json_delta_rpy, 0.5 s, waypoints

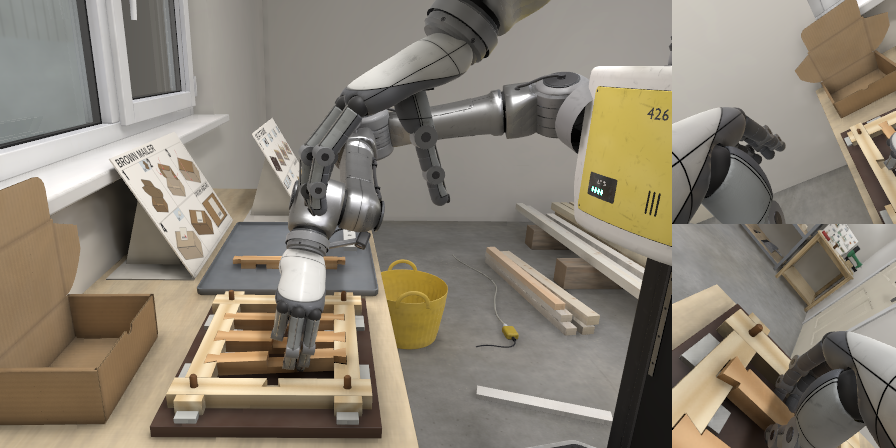R 661 22 48, 22 -1 -98, 20 98 4, 19, tips 16 33 134, 26 68 135, 7 68 134, -11 46 60. L 603 203 331, 0 0 -100, -100 0 0, 104, tips 9 10 133, 25 -112 135, 6 -113 135, -11 -113 131. Base. Camera 743 645 448, -21 -93 -31, -98 22 1

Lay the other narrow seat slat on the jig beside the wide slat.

{"right": {"position": {"x": -2.3, "y": -0.6, "z": -1.3}, "rotation": {"roll": -0.1, "pitch": 0.0, "yaw": 1.4}, "grip": 0.03, "thumb": {"thumb_x": -4.0, "thumb_y": 24.2, "thumb_z": -8.0}, "index": {"index_x": -1.0, "index_y": -7.3, "index_z": -2.2}, "middle": {"middle_x": -0.9, "middle_y": -11.2, "middle_z": -4.5}, "ring": {"ring_x": 0.0, "ring_y": -0.2, "ring_z": 0.2}}, "left": {"position": {"x": -0.1, "y": 0.2, "z": -0.2}, "rotation": {"roll": 0.1, "pitch": 0.0, "yaw": 0.0}}, "base": {"forward": 0.2, "left": 0.1, "turn_left": 0.0}}
